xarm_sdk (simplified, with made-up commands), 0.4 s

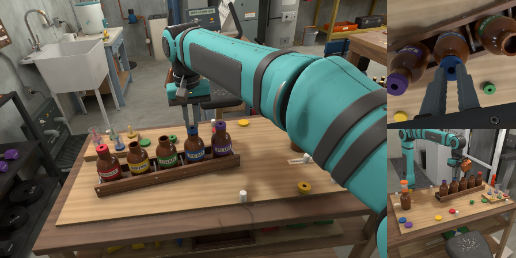R 536 328 181, 0 0 -100, -26 97 0, 14. Camera -32 201 553, 81 18 -56, 15 -98 -8
arm.set_servo_cartesian([536.4, 328.4, 180.7, 180.0, 0.1, -164.9])
arm.set_gripper_position(108)

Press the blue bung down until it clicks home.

arm.set_servo_cartesian([536.6, 328.2, 170.4, 179.9, 0.1, -164.9])
arm.set_gripper_position(110)
